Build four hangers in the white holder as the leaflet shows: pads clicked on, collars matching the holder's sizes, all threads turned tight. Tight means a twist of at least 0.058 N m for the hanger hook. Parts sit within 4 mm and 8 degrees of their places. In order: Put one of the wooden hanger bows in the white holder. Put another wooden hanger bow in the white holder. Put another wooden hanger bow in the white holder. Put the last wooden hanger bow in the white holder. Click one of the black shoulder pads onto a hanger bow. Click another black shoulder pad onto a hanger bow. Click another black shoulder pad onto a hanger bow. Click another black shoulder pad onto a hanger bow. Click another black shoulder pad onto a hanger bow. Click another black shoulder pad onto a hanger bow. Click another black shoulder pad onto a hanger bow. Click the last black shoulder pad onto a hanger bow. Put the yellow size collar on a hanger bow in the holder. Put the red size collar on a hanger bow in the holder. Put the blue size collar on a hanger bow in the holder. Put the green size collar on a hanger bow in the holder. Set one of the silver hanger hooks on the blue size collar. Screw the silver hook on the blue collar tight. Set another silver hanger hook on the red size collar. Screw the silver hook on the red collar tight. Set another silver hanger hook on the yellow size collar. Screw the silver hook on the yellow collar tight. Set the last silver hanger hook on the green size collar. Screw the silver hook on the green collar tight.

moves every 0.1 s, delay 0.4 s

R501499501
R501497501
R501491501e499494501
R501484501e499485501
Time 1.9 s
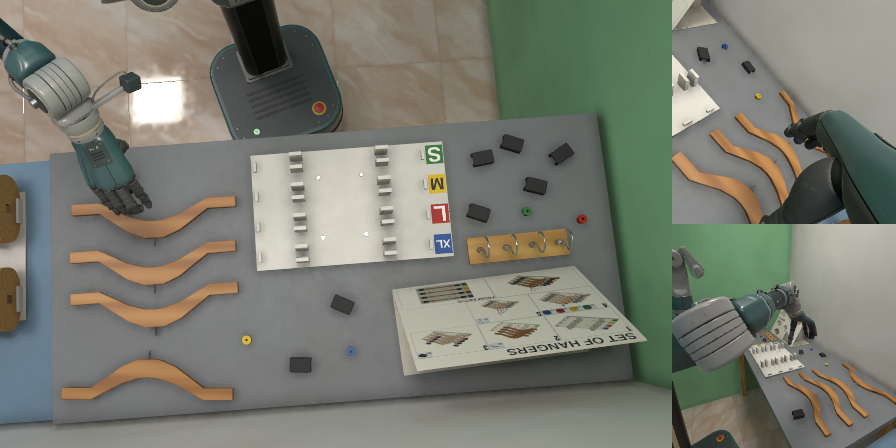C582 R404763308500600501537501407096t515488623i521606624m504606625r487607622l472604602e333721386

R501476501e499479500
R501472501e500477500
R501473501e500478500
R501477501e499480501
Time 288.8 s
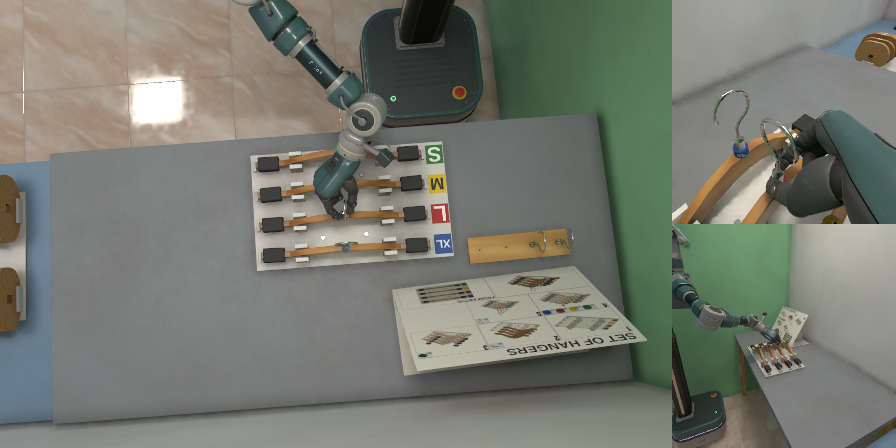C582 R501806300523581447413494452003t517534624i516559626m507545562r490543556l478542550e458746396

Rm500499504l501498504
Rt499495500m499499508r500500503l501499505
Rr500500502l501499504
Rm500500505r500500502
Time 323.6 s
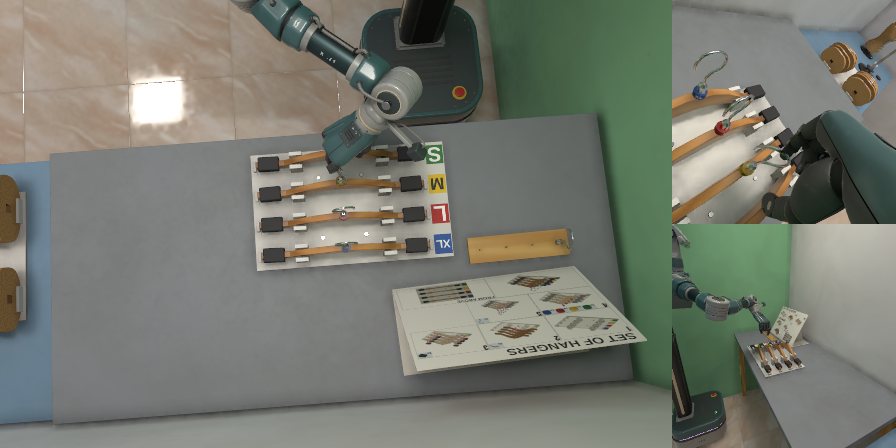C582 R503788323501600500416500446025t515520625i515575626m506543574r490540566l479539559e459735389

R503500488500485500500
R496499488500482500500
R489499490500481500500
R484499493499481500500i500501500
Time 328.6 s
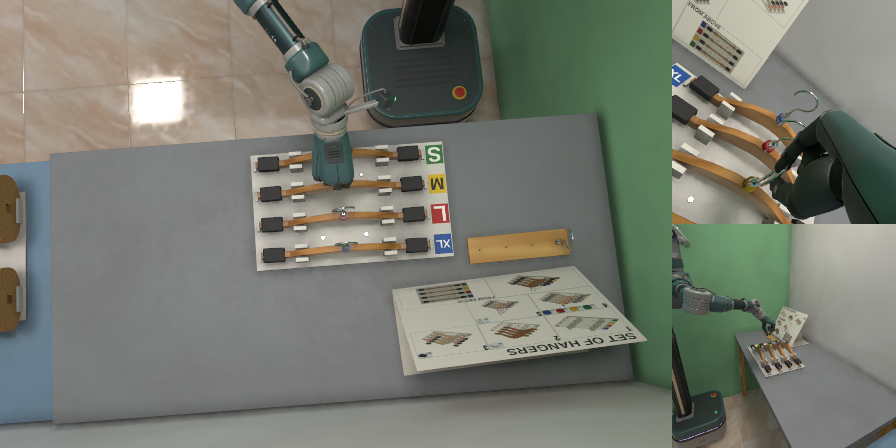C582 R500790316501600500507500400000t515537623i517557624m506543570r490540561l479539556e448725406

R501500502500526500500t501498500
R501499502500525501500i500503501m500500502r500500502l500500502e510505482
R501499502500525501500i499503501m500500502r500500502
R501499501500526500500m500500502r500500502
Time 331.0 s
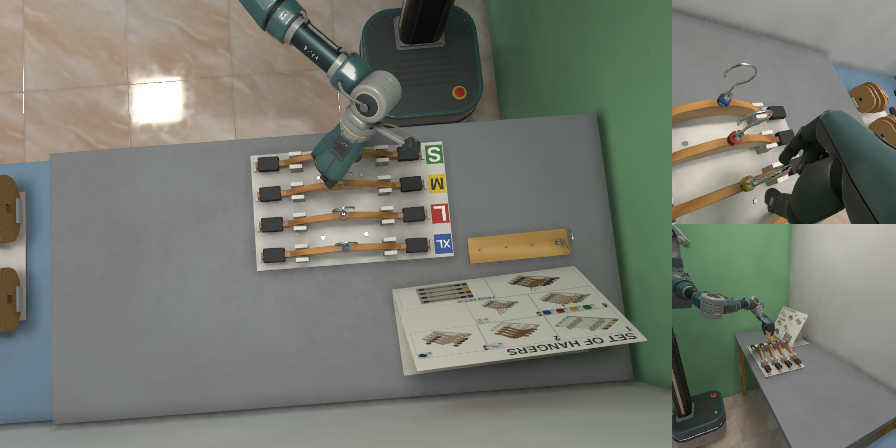C582 R499789316500600500436500423017t515524624i515569625m507543574r490540566l478539559e455731393

R534493493497497496500
R545505491496497495500e515509479
R551512490495497494500
R552514489495497494500
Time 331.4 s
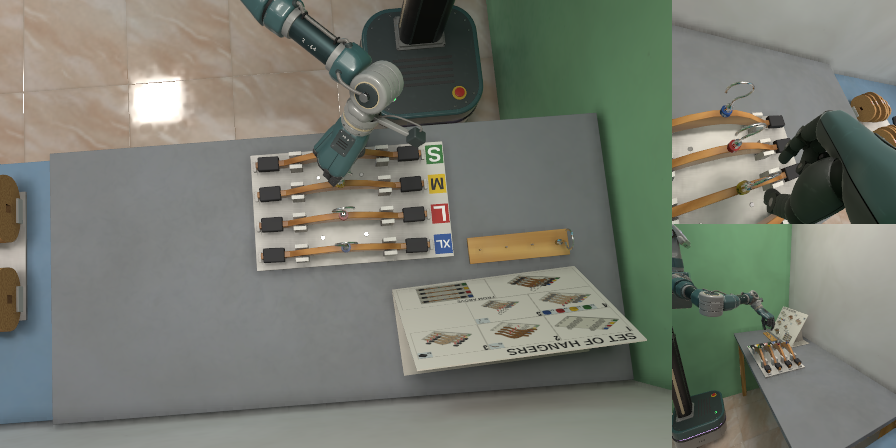C582 R502780316502600499439500421018t515524624i515569625m507543574r490540566l478539559e454729394

R553516489495497493500
R554515489495497493500
R553515490495497493500e527516479
R553515490495497493500
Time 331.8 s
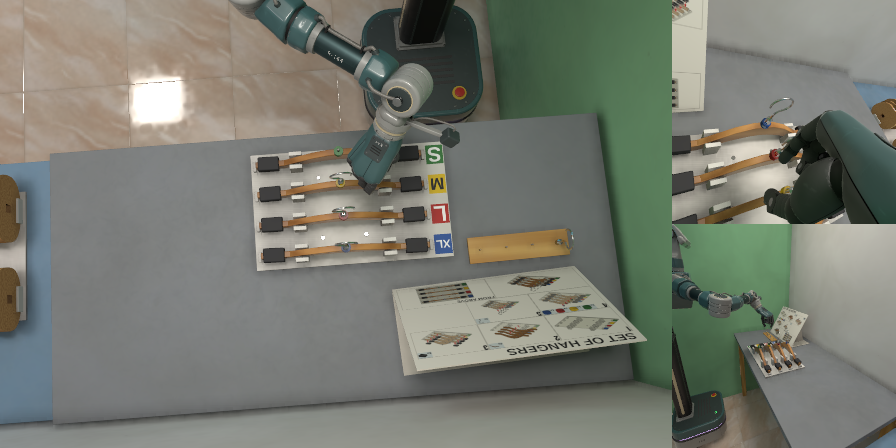C582 R520782312509599494443500418018t515524624i515569625m507543575r490540566l478539559e460732385

R553516489495497493500
R554516489495496493500
R553515489495496493500e533516485
R553515490495497493500e534515486
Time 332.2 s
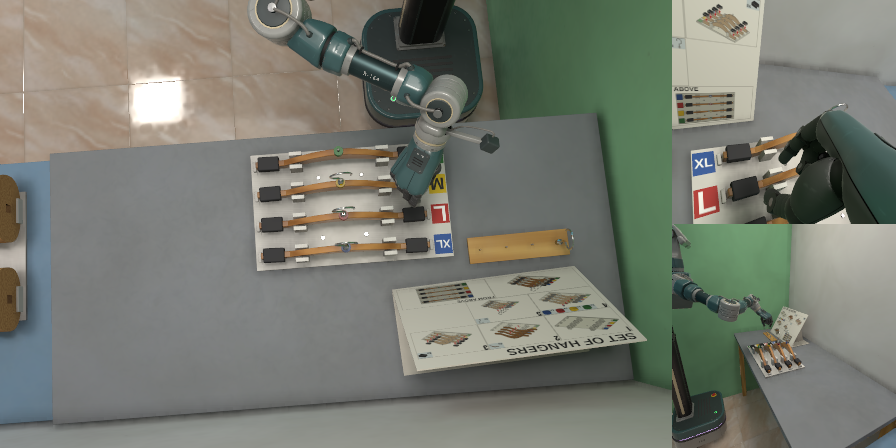C582 R543789307520597488447500415018t515524624i515569625m507543575r490540566l478539559e472740376

R553516489495497493500e535515488
R553516489496497493500
R553515489496497493500
R553515489495497492500
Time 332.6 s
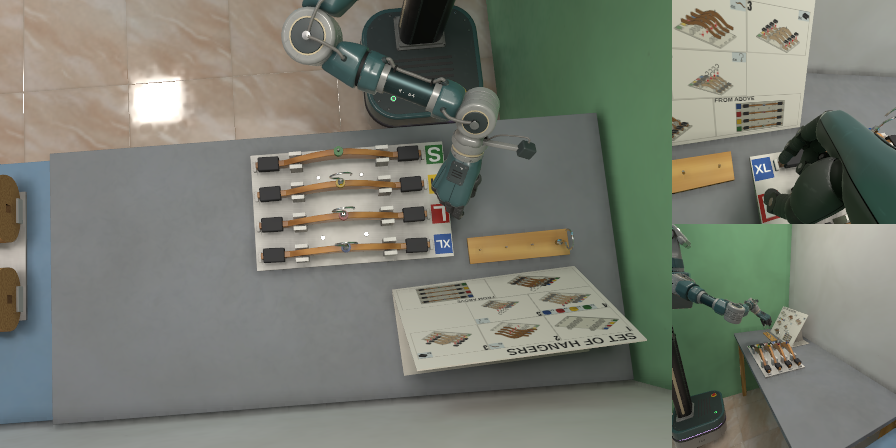C582 R565795302530594483451500413018t515524624i515569625m507543575r490540566l478539559e486748369

R553516489495496492500e539513496
R552516489496496493500e541510496
R548519490496497493500e541510499
R542522492497498494500e538511502
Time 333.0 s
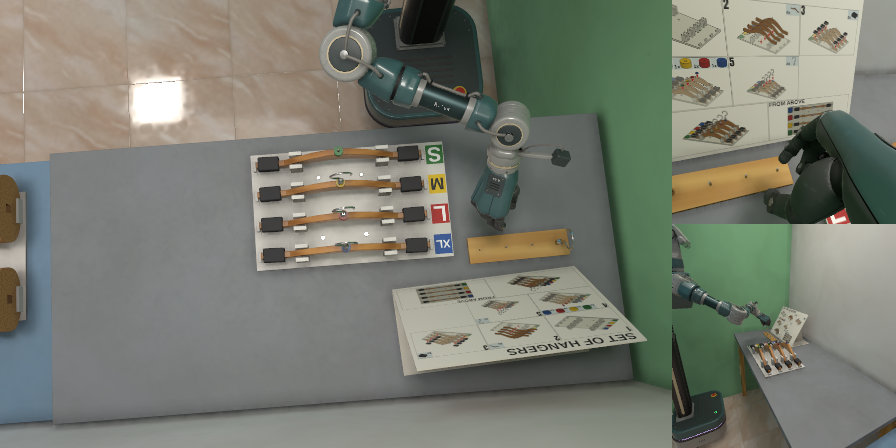C582 R588802298540589480455500411018t515524624i515569625m507543575r490540566l478539559e501754365

R529526494497499496500e530511505
R516528497498499498500
R505523499
R501514500
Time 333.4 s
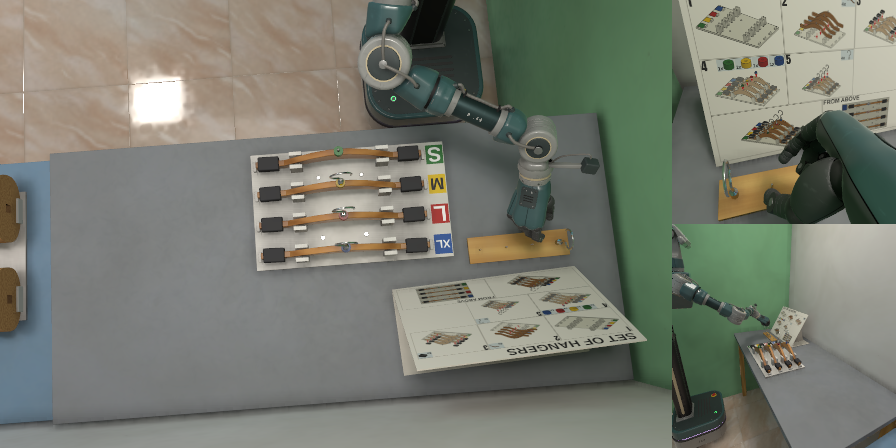C582 R609809293551583478460500409018t515524624i515569625m507543575r490540566l478539559e518759364

R500506501
hold
hold
hold
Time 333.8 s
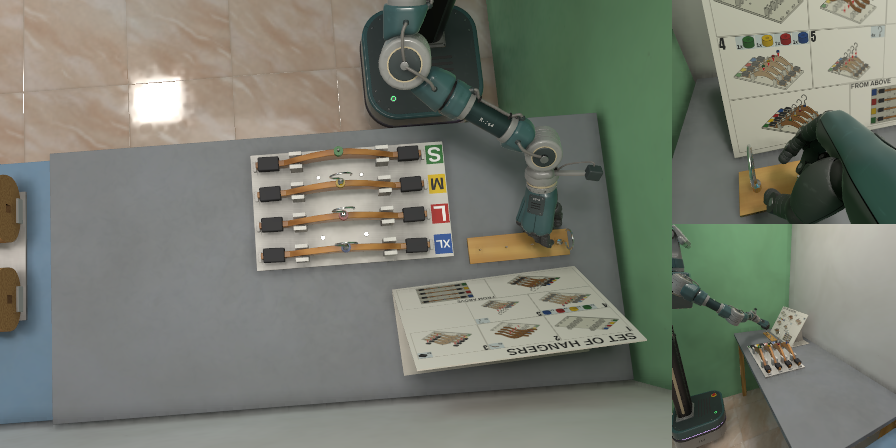C582 R616819292553581477461500408018t515524624i515569625m507543575r490540566l478539559e528764366

hold
R504504499
R508510497500501499500
R512516496
R513518495500501500500
R512517496
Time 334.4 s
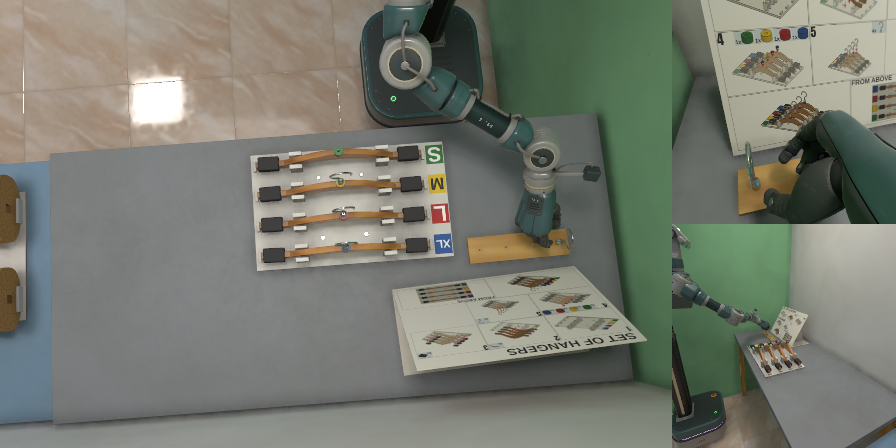C582 R616820292553581477461500408018t515524624i515569625m507543575r490540566l478539559e528764367

R510515497e523495500
R507511498e518492498
R505506497e514493498
hold
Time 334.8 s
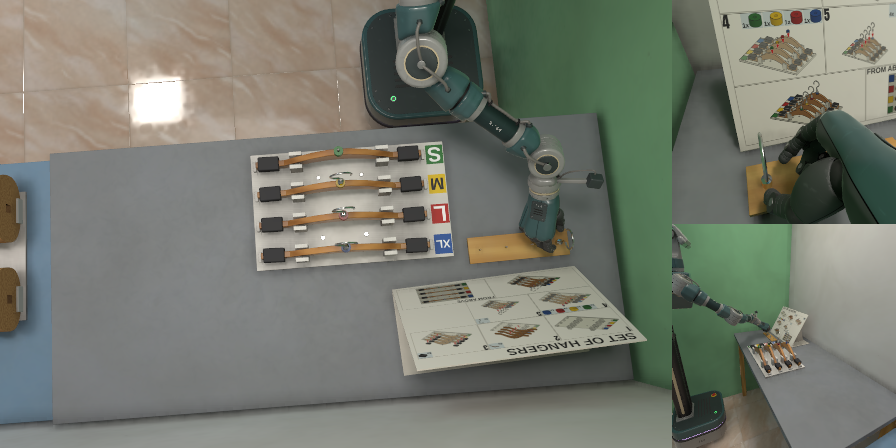C582 R620827290554581477460500408018t515524624i515569625m507543575r490540566l478539559e536766368

R501500501
hold
hold
hold
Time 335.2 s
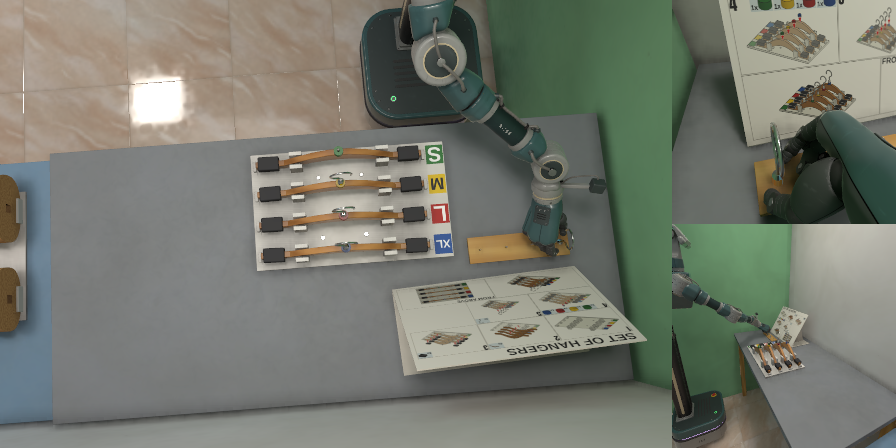C582 R623831288554581477460500408018t515524624i515569625m507543575r490540566l478539559e543764368

hold
Rt500504500i500496500
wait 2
Rt500503500i500496500
hold
Rt500503500i500496500
Ri500496500
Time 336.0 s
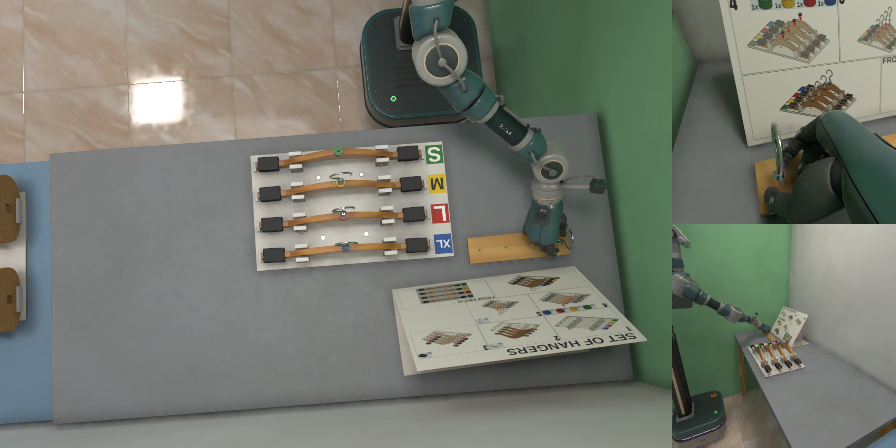C582 R623831288553581477460500408014t515526624i515567625m507543574r490540566l478539559e544764368

Rt499503500i500496500
Ri500496500
Rt500503500i501496500
Rt500503500i500496500
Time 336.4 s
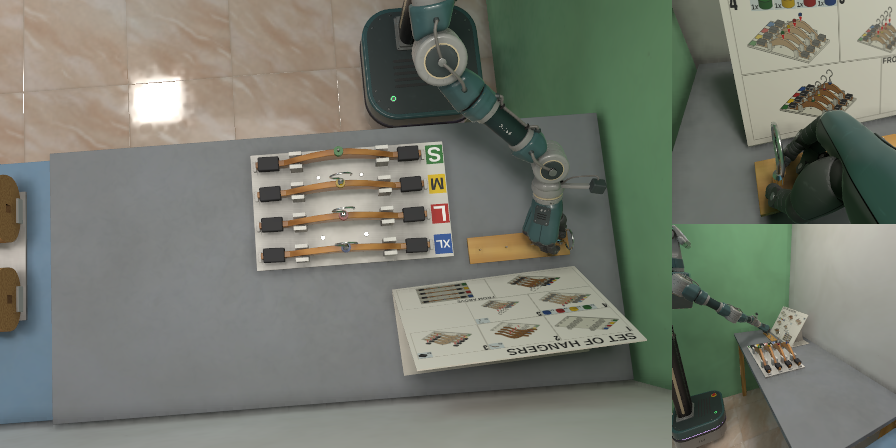C582 R623831288553581477460500408008t515530624i516562625m507543574r490540566l478539559e544764368

Rt500503500i500495500
Rt500503499i500496498m500500499
Rt501508497i502491496m500500497r500500497l501500498
Rt501513495i502487494
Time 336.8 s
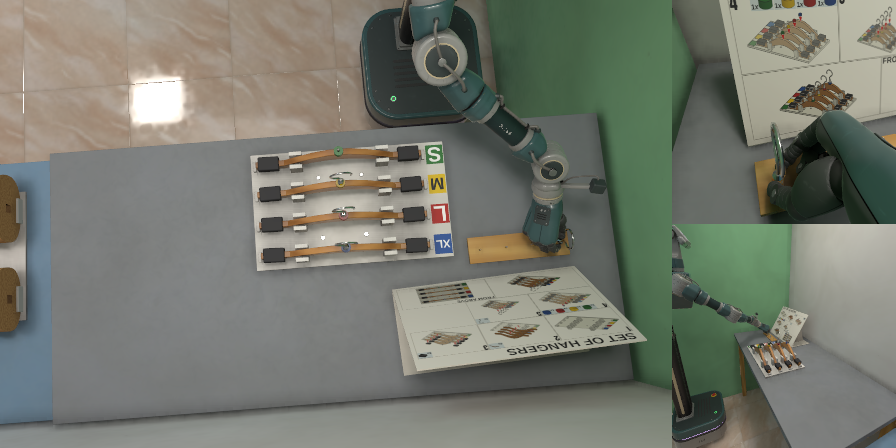C582 R623831288553581477460500408004t515532624i516558626m507543575r490540566l478539559e544764368

Rm500500497r500500497l501501497
Rm500500497r500500497
Rt502512497m500500497l501500498
Rm500500497r500500497l500500498
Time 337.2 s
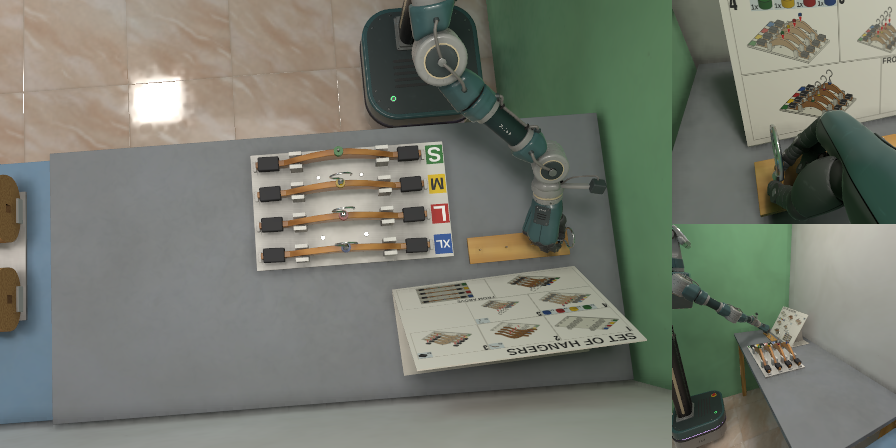C582 R623831288553581477460500408002t515533624i516556625m507544573r490540564l479539558e544764368

Rm500500497r500500497l500500498
hold
R500498501m500500497r500501497l500501498
R500496501
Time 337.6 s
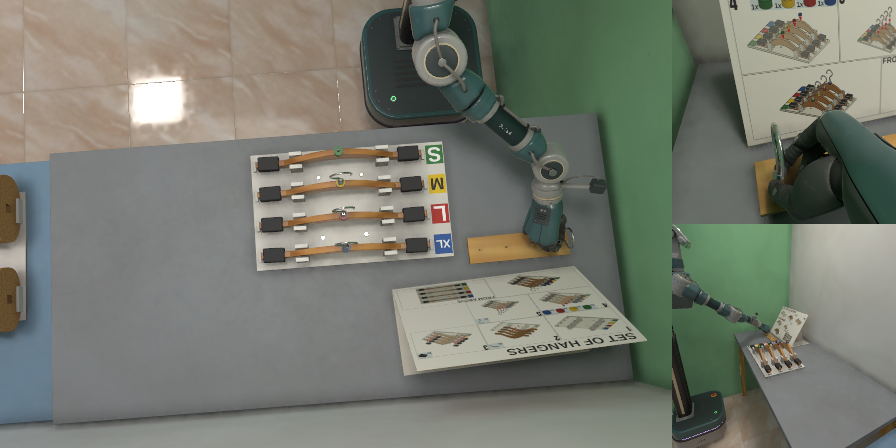C582 R623831288553581477460500408001t515534623i516556625m507544569r490540561l479540555e544764368

R500490501m500500497l500501498
R500483501
R496478503m500501498r499501499l500501499
R489474506
R477475510e462495493
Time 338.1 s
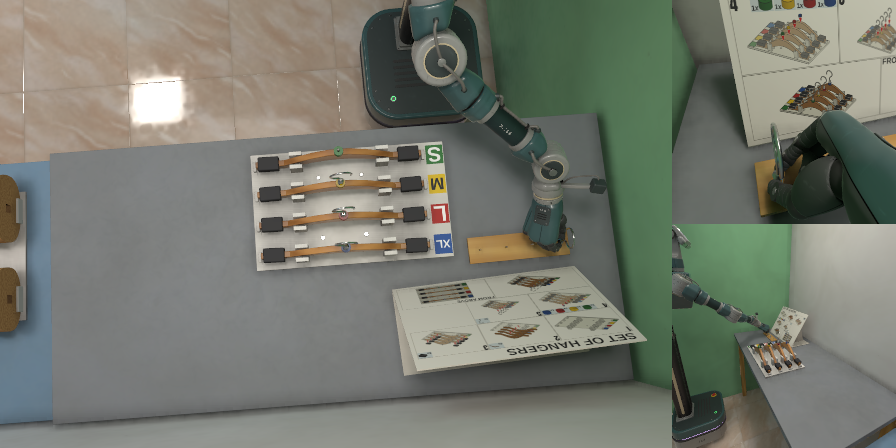C582 R623831288553581477460500408001t515534624i516556625m507544566r490541558l478541553e543763368

R464478514500501500500e451495496
R455483518e445497501
R451485520e443497505
R450486521500500500500e444496508
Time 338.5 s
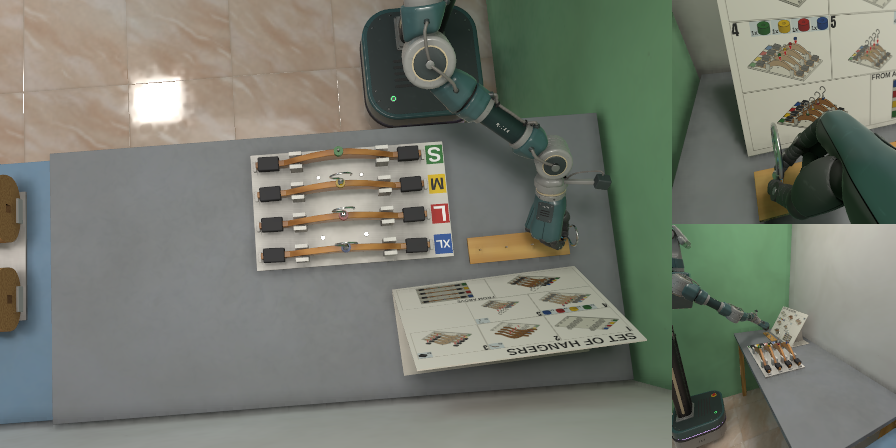C582 R621823289553581477460500409002t515534624i516556625m507545563r490542556l478542551e536762365

R450486521e446494511
R451487521500501500500e448491514
R451487520e450489517
R450487521e451487520
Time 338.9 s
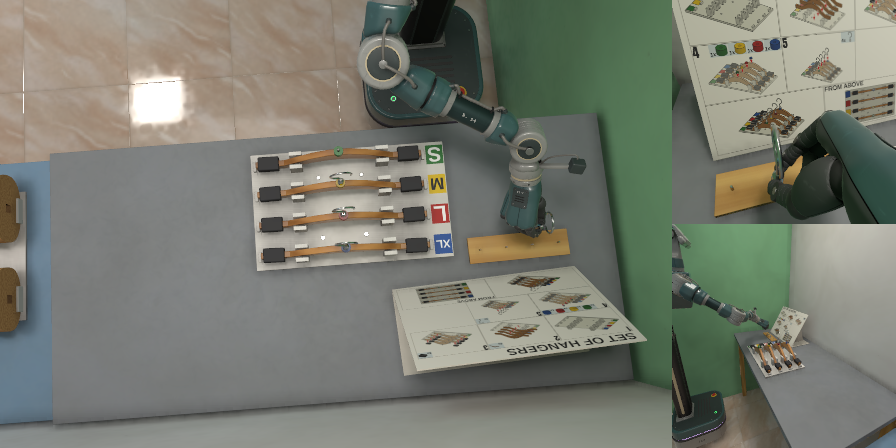C582 R604815295553581476459500409002t515534624i516556625m507545563r490542556l478542551e514760365

R450486520e452484522
R450486520500501500500e454482525
R451486520e457481527
R451486521e458479530
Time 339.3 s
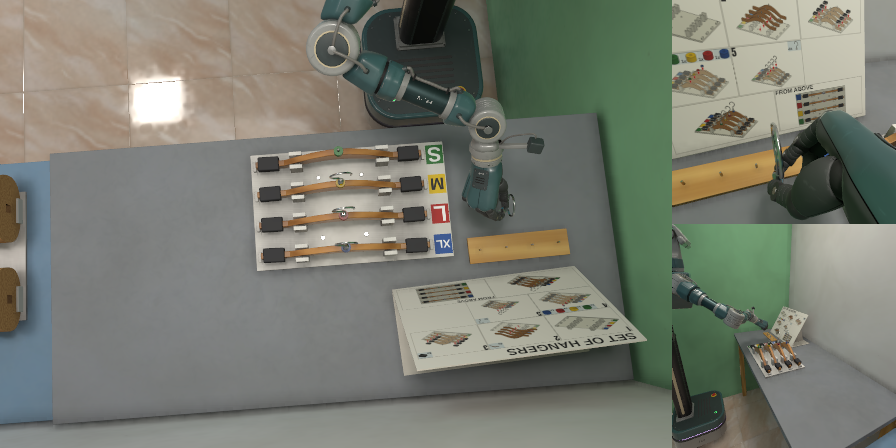C582 R583809303553581475457500410002t515534624i516556625m507545563r490542556l478542551e492757370

R451486521e460476533
R451485520500501500500e462473535
R451485520
R451486520
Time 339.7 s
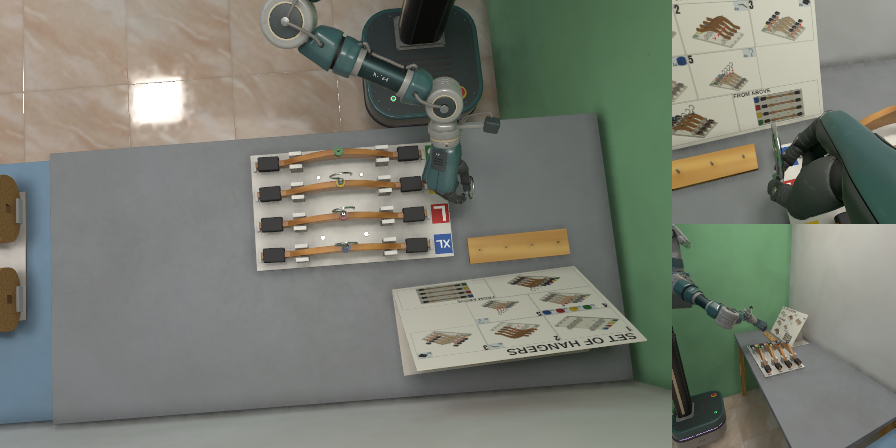C582 R561803311553581474456500410002t515534624i516556625m507545563r490542556l478542551e472750381

R450486520500501501500
R451486520
R451489521
R451495520500501500500
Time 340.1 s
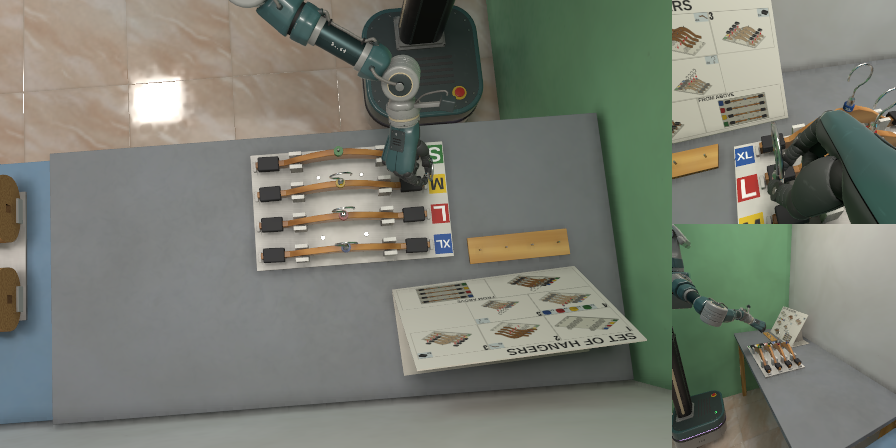C582 R540797319552581474455500410002t515534624i516556625m507545563r490542556l478542551e456739395

R452504519t501513496i502489496r500501499
R457512517
R465517515
R477517510
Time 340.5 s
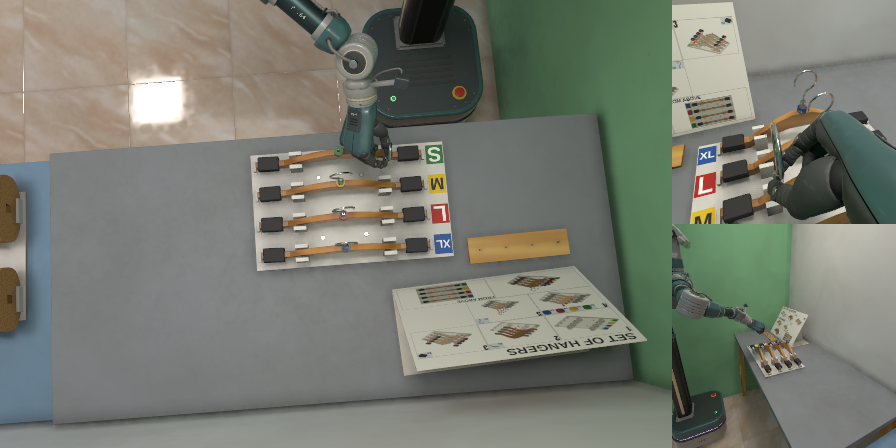C582 R519792326552581473455499411002t515534624i516556625m507545563r490542556l478542551e446726413

R489513505
R497508502
R500503501
hold
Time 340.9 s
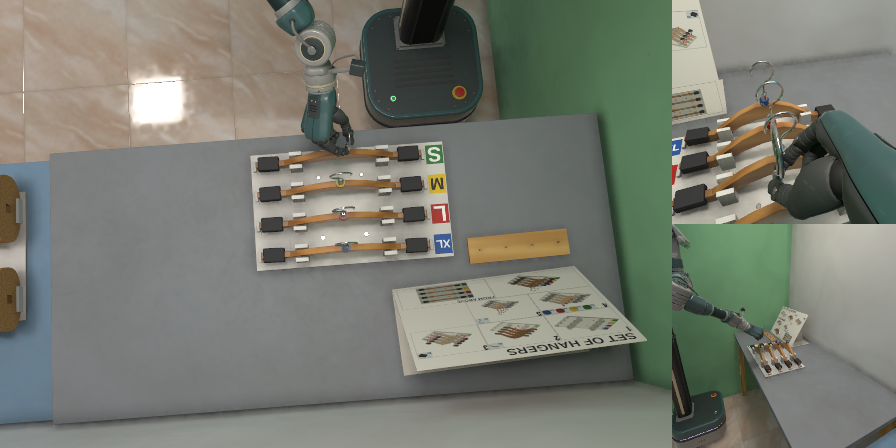C582 R500796333551581473454500411001t515534624i516556625m507545563r490543556l478542551e442717425

hold
R501499501
hold
hold
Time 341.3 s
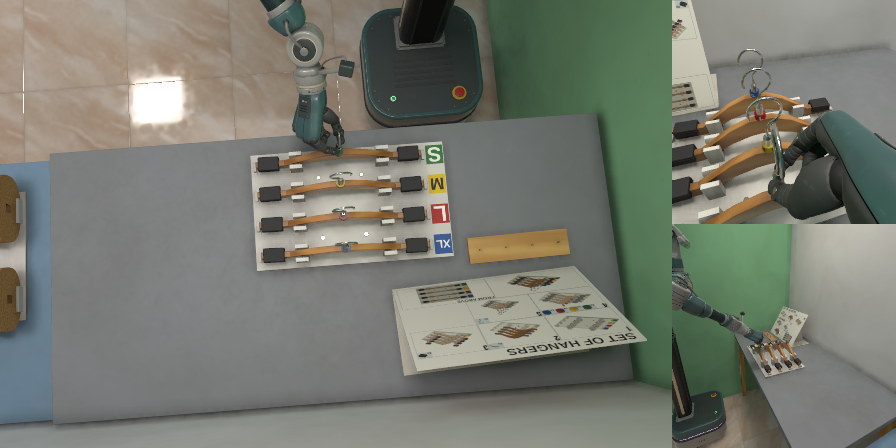C582 R497800334552581473454500411001t515534624i516556625m507545563r490543556l478542551e442717425

R501500501500499499500
R501502500499499499500
R501504500499498499500
R502506501499498499500
R501506501
R501506501
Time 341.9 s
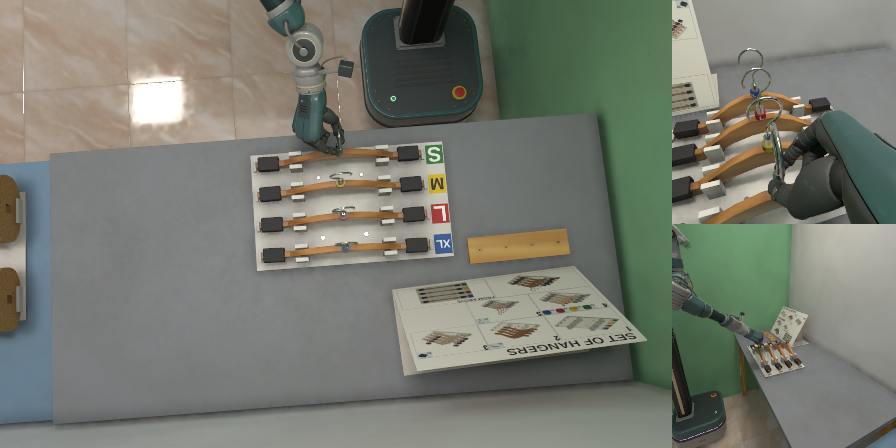C582 R497800334552581473454500411001t515534624i516556625m507545563r490543556l478542551e442717425

R501505501
R502504501
R502503501
hold
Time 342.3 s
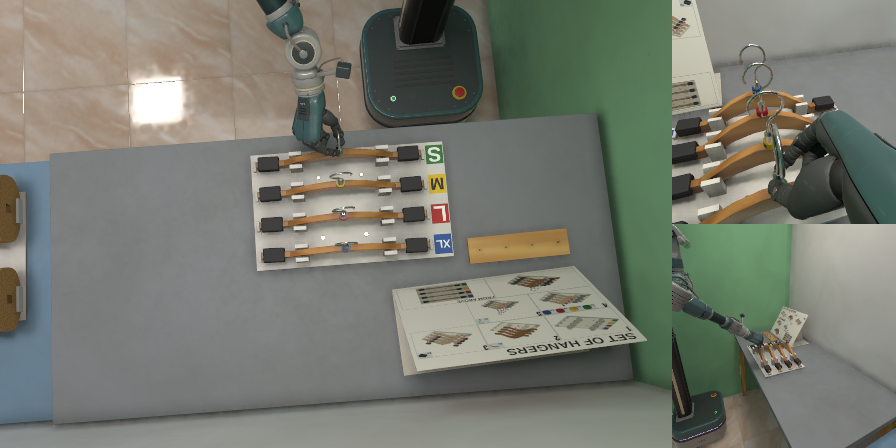C582 R497803334554580473456500410001t515534624i516556625m507545563r490543556l478542551e443718424

R501500501
hold
Rt503512496
hold
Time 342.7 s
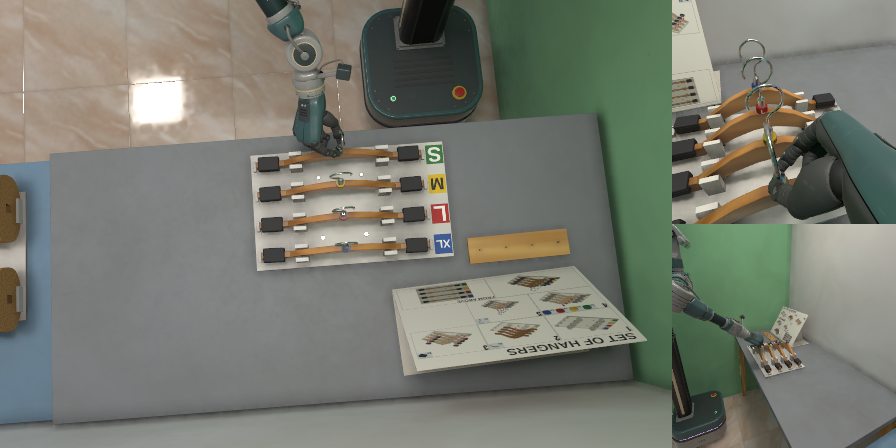C582 R498805334554580474456500410001t515534624i516556625m507545563r490543556l478542551e443719423

Rt501506498i501494498
Rt499500500i500499500
Rt499499500i500501500
Rt500499500i500502500
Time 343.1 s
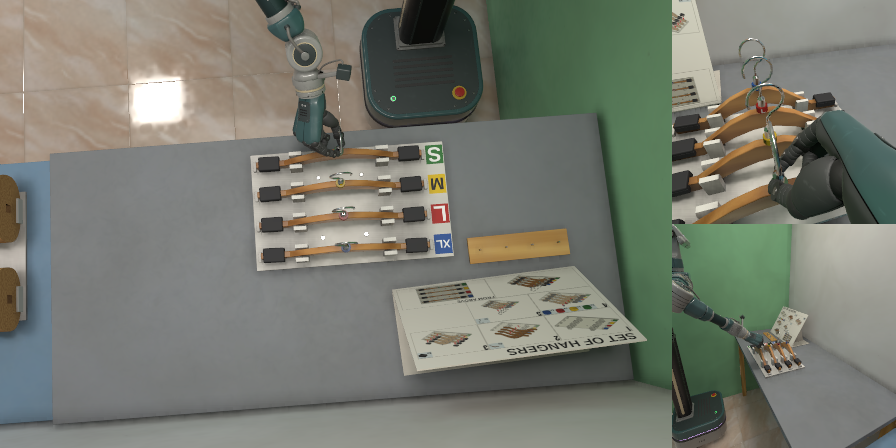C582 R498805334554580474456500410001t515534624i516556625m507545563r490543556l478542551e443719423

Rt500498500i500502500
Rt500498500i500503500
Rt500492500i499510500m500498503r500499504l501498502
Rt500488500i499514500m500498504l500499503
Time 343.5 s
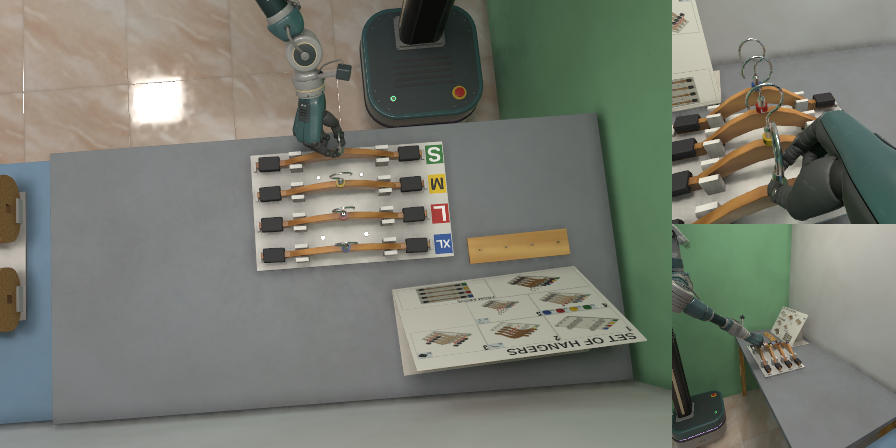C582 R498805334554580474456500410004t515532624i516558625m507545563r490543556l478542551e443719423

Rt500490500m500499507r500498507l501498505
Rm499500506l500499504
Rm499501506r500500504
Ri500501500r500500502l500500502
Rr500500502
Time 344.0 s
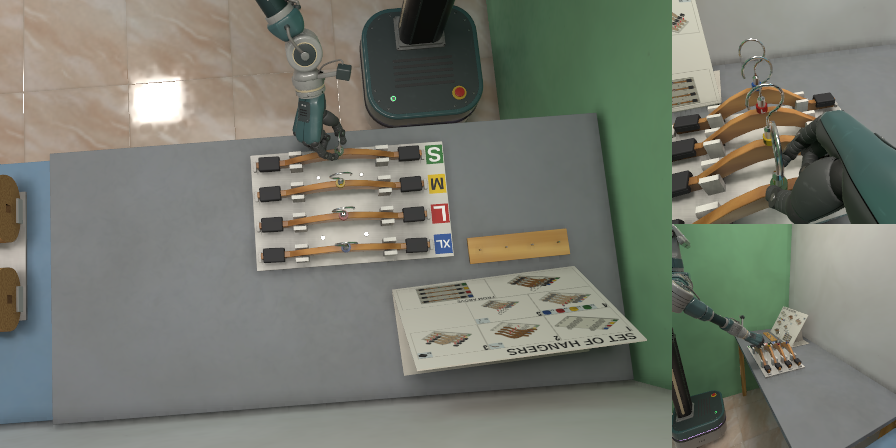C582 R498805334554580474456500410015t515525624i516567625m507543566r490542559l478541553e443719423

Rm500500502l501500502
R499496502500500501500r500500502
R496490504502500503500
R492484505503500505500
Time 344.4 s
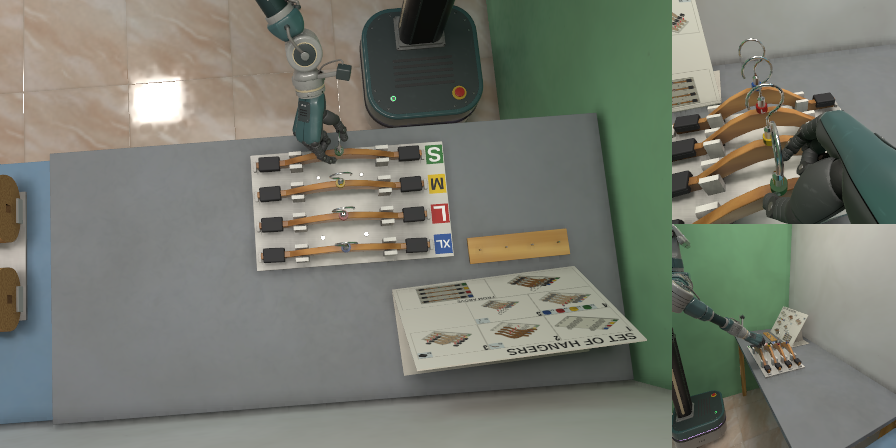C582 R498805334554580474456500410024t514520624i515574625m506544573r490541564l478540557e443719423

R489479507504500508500
R488477508505501511500l500499501
R489477508507501514500
R493477506509501516500
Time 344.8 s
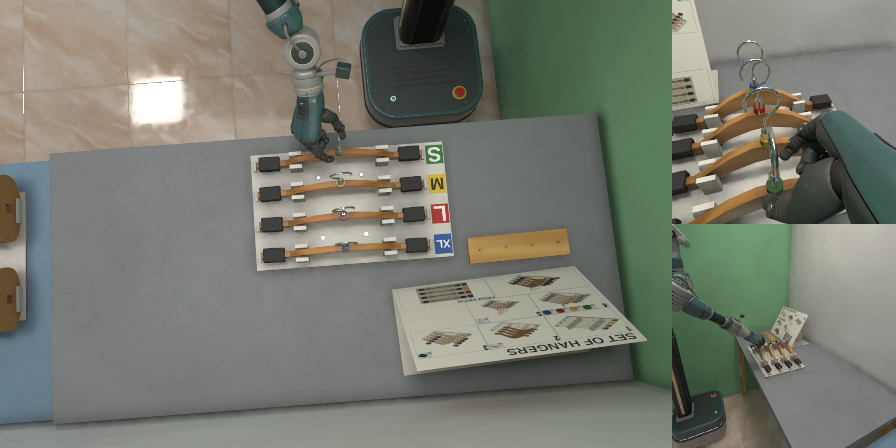C582 R496803335552582475456500410024t514519624i515574625m506543574r490541566l479540559e442718424

R498475504509501517500
R506474502509501516500
R514475501509500515500
R524480503509500514500
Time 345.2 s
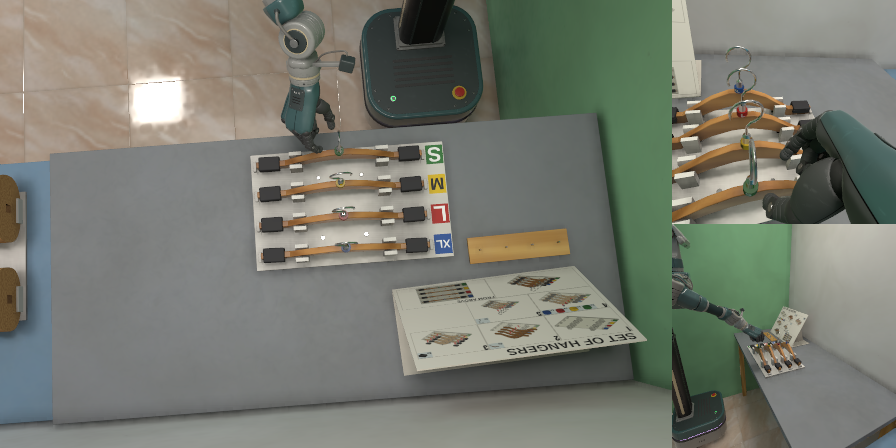C582 R490794337536591481455499411024t514519624i515574625m506543574r490541566l478539560e442712429

R534488507507501513500
R537495509505501510500e509526463
R534499509504501508500e510520465
R523499506503500505500e508512476
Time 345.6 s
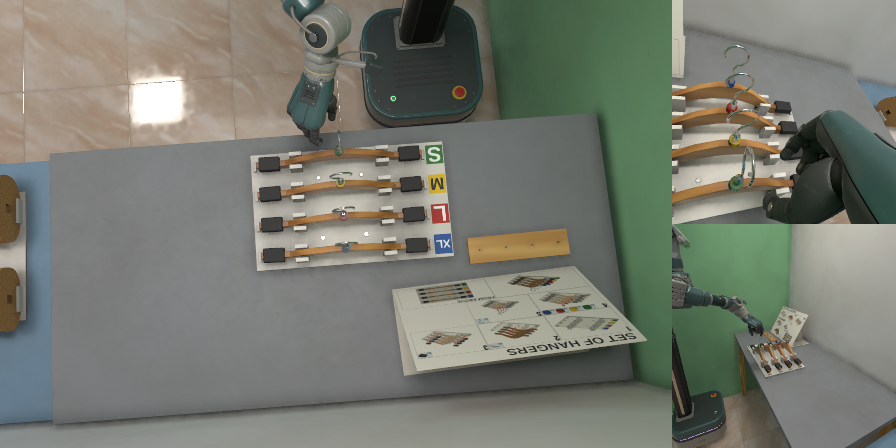C582 R492784338514599492454500411024t514519624i515574625m506543574r490541566l478539560e442714426

R511500504e504508491
Re501502500
hold
hold
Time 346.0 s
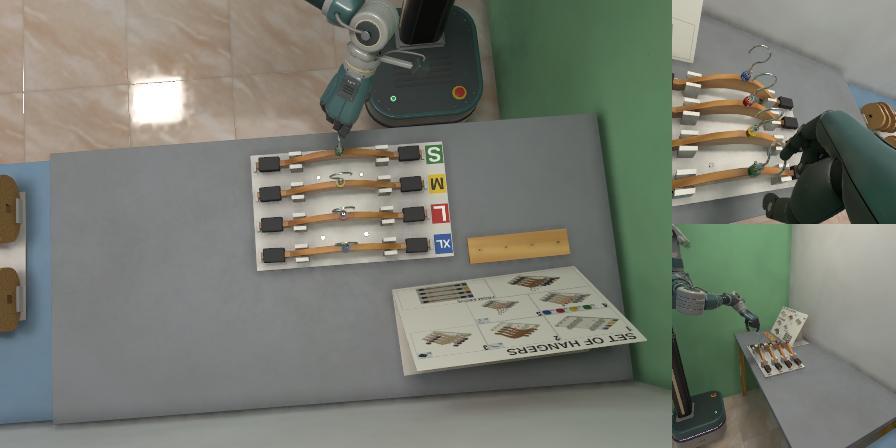C582 R505782342501600499454499411024t514519624i515574625m506543574r490541566l478539560e446724411

R501506496
R500513491500501500500
R498514487
R495510486
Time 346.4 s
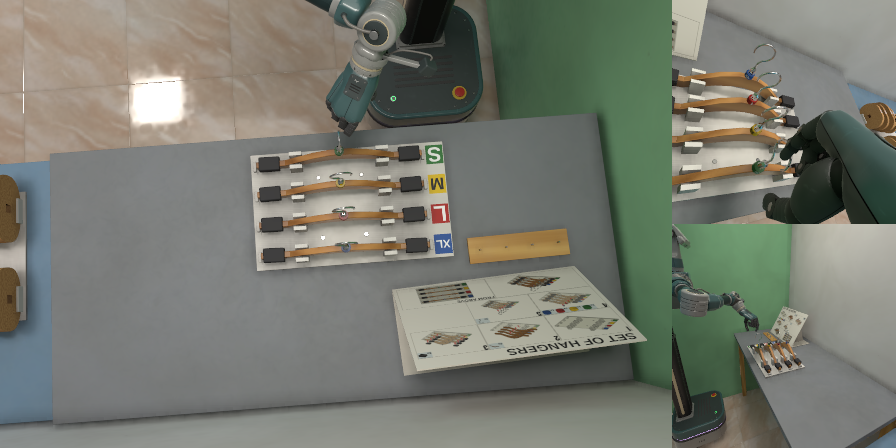C582 R506782342500600500454500411024t514519624i515574625m506543574r490541566l478539560e447726408

R491504488
R487501493
R485499499
R484499505
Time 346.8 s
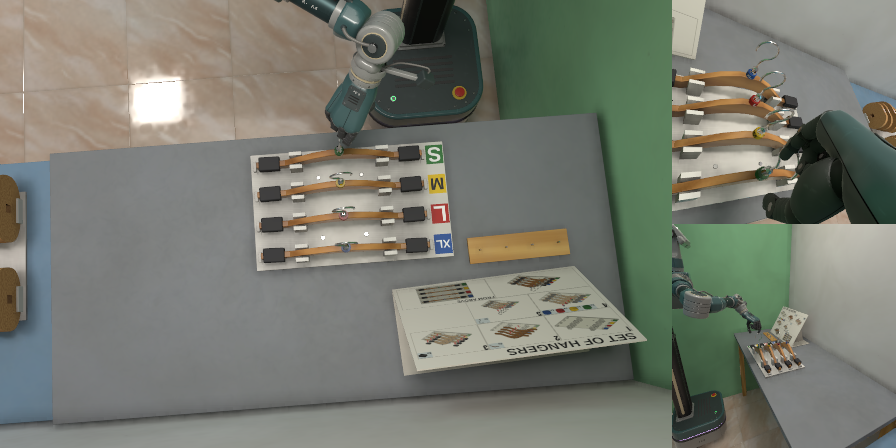C582 R506786338500600500453500412024t514519624i515574625m506543574r490541566l478539560e448728407

R487499511
R492499516
R499500518
R505500517i499499500
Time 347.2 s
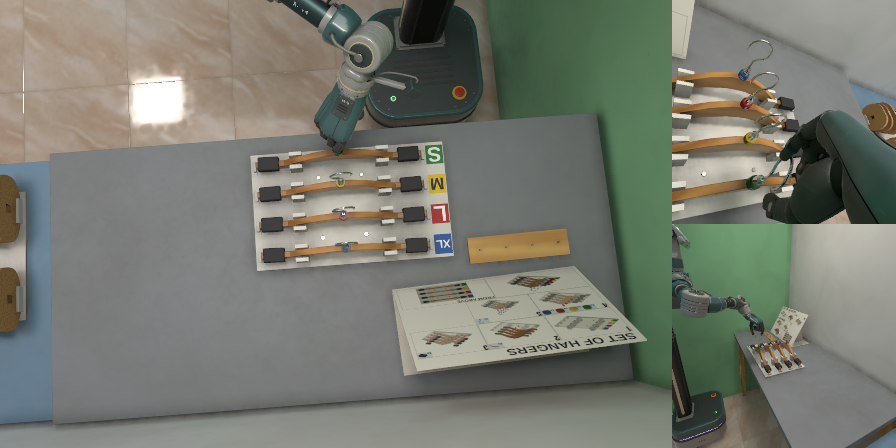C582 R500787335500600500453500412024t514519624i515574625m506543574r490541566l478539560e447727408

R511500514
R515500510
R518500504
R518500498i500497500
